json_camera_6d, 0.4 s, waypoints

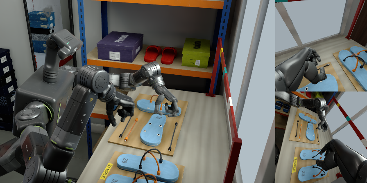R -66 100 925, -3 89 46, 73 -30 62, 11, tips 15 29 124, 15 65 125, 6 44 74, -10 40 66, -21 39 60. L 118 112 1162, -19 98 -4, -95 -17 27, 12, tips 18 -28 106, 18 -65 108, 6 -44 74, -10 -40 66, -21 -39 60. Base. Camera 766, 3 -89 -45
{"right": {"position": [-0.066, 0.100, 0.925], "rotation": [-0.686, -0.352, 0.636, 0.727, -0.298, 0.619], "gripper": 0.011, "thumb": [0.015, 0.029, 0.124], "index": [0.015, 0.065, 0.125], "middle": [0.006, 0.044, 0.074], "ring": [-0.010, 0.040, 0.066], "little": [-0.021, 0.039, 0.060]}, "left": {"position": [0.118, 0.112, 1.162], "rotation": [-0.253, -0.093, -0.963, -0.949, -0.173, 0.265], "gripper": 0.012, "thumb": [0.018, -0.028, 0.106], "index": [0.018, -0.065, 0.108], "middle": [0.006, -0.044, 0.074], "ring": [-0.010, -0.040, 0.066], "little": [-0.021, -0.039, 0.060]}, "base": [0.000, 0.000, 0.000]}

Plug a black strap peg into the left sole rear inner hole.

{"right": {"position": [-0.066, 0.099, 0.926], "rotation": [-0.686, -0.352, 0.636, 0.727, -0.298, 0.619], "gripper": 0.011, "thumb": [0.015, 0.029, 0.124], "index": [0.015, 0.065, 0.125], "middle": [0.006, 0.044, 0.074], "ring": [-0.010, 0.040, 0.066], "little": [-0.021, 0.039, 0.059]}, "left": {"position": [0.147, 0.223, 1.177], "rotation": [-0.201, -0.090, -0.975, -0.966, -0.145, 0.213], "gripper": 0.011, "thumb": [0.018, -0.028, 0.106], "index": [0.017, -0.065, 0.107], "middle": [0.006, -0.044, 0.074], "ring": [-0.010, -0.041, 0.066], "little": [-0.021, -0.038, 0.059]}, "base": [0.000, 0.000, 0.000]}
